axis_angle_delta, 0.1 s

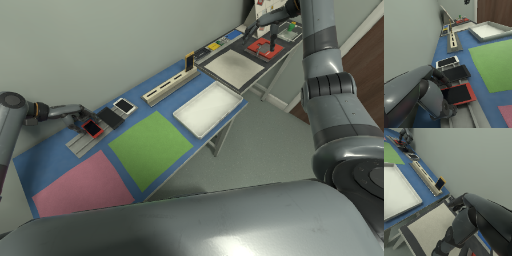R 690 -369 194, 1 1 -100, 55 83 2, 96, tips 17 -13 122, 29 106 123, 6 107 125, -18 107 121. L 477 371 34, -22 -26 -94, -82 57 4, 25, tips 15 -17 123, 26 -73 125, 6 -44 70, -13 -41 62. Base. Camera 117 -9 542, 50 -7 -86, -13 -99 0

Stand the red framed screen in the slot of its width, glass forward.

right position: 0.0 0.0 0.0; thumb: 0.0 0.0 0.0; ring: 0.0 0.0 0.0
left position: 0.0 -0.1 2.0; gripper: 1.0; thumb: 0.3 -1.7 -0.3; index: -0.1 1.6 -0.4; middle: 0.0 0.0 -0.3; ring: 0.0 0.0 -0.3
base: 0.0 0.0 0.0
